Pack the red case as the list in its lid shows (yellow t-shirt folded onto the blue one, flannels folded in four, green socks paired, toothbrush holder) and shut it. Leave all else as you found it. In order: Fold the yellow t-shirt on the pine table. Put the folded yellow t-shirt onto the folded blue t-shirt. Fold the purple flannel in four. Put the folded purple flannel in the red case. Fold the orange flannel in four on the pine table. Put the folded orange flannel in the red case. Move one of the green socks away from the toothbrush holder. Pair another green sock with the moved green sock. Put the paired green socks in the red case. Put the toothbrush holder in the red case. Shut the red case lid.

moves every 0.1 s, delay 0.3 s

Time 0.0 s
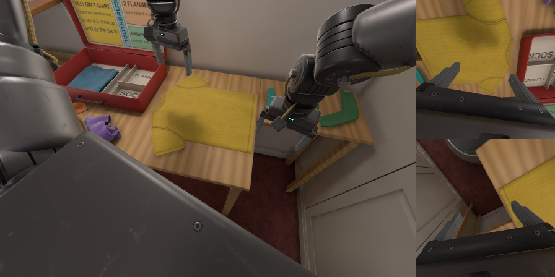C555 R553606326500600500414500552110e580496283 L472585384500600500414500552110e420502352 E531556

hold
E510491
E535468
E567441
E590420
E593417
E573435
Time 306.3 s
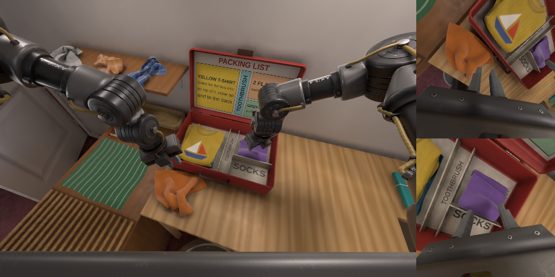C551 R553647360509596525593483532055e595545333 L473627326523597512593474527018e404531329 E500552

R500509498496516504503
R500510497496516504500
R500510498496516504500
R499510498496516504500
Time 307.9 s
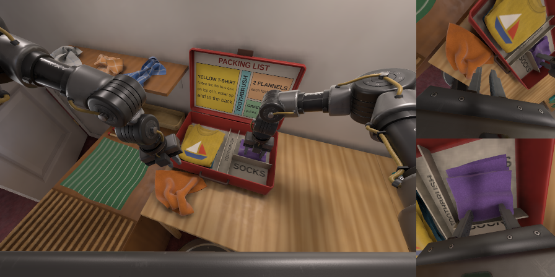C551 R552663358501600505596500471058e597561332 L473627326523597512593474527018e404531329 E500552

R500504501
R501503501
R501503501
hold
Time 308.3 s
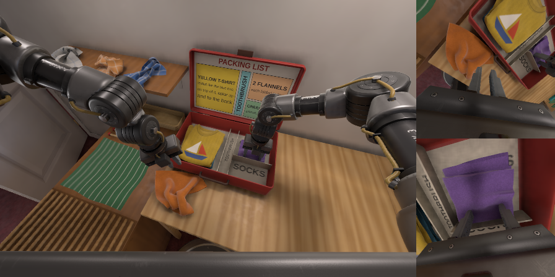C551 R552667358501600505596500471058e596563332 L473627326523597512593474527018e404532329 E500552

R500501500500500500497
R500499500
R500497501
R499493501
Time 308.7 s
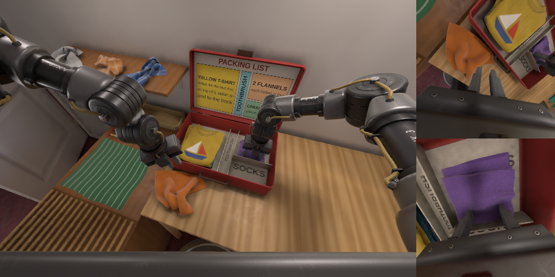C551 R552667359502600505596500471058e596563332 L473627327523597512593474527018e404532329 E500552

R499488500
R499483499
R498480499
R497476500
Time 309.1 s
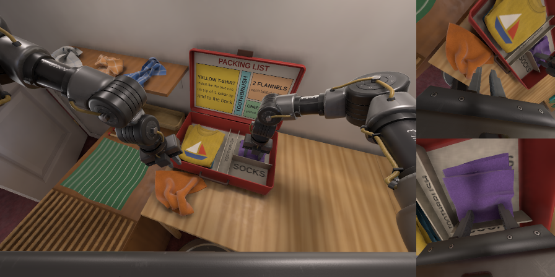C551 R552665359502600505596500471055e596561332 L473627326523597512593474527018e404532329 E500552

R497476499
R498483500
hold
hold
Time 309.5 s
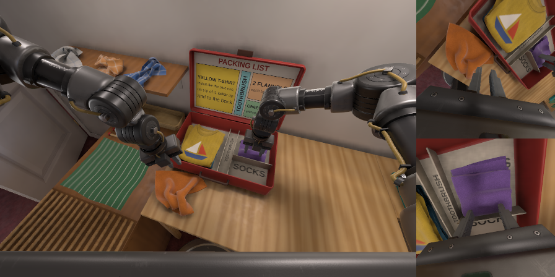C551 R551656358501600505596500471055e597555332 L473627326523597512593474527018e404532329 E500552

hold
R498493499501500500500 L491502504500503498503
R496485498501500501497 L482504508499507496504
R493481496502500501500 L477506510499509494500
